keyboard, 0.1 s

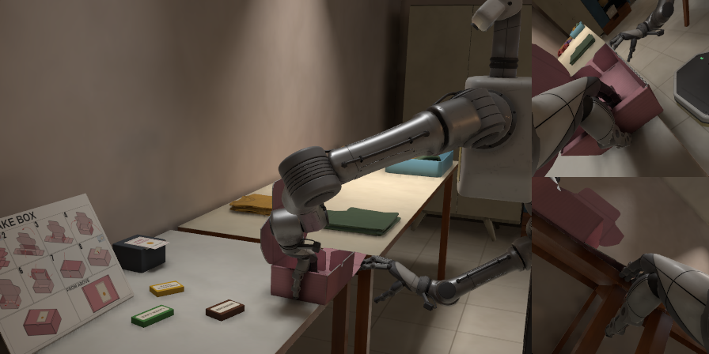R 339 704 1887, -82 47 33, -43 -88 18, 98, tips 9 -6 134, 25 108 135, 7 108 135, -11 109 131. L 113 629 1625, -6 100 0, -47 -3 -88, 55, tips 13 -15 134, 25 -87 135, 7 -85 135, -11 -86 131. Base. Camera 1429, 0 19 98, 100 -2 0

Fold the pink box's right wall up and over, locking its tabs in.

R> a2 r12 w2 i1 q2 x4 thumb 0 4 1 index 0 -3 1 middle 0 -2 0 ring 0 -1 0 L> x15 index 0 1 0
